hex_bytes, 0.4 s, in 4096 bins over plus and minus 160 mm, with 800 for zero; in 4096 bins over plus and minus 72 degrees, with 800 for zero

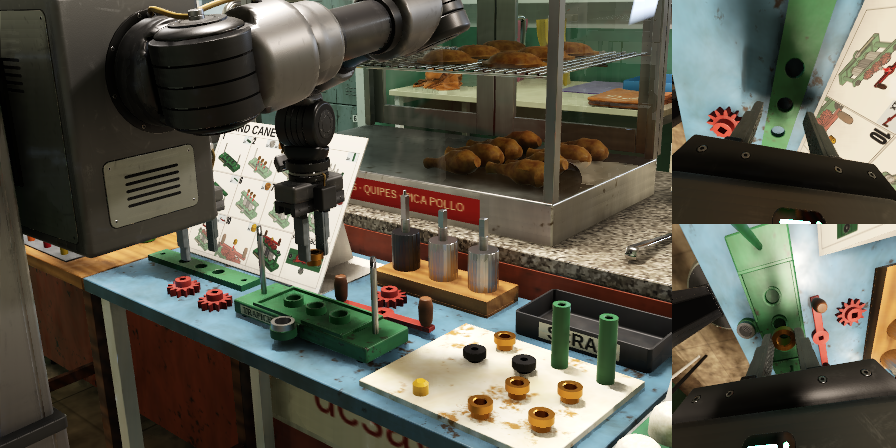R -57 426 1232, 0 100 0, 70 0 72, 29. L -296 510 1511, 0 100 0, 68 0 74, 57. Base. Camera 557, -1 30 95, 100 5 0

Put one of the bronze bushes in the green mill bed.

9AE783A11800800800FE28008008008008008007BB800800800
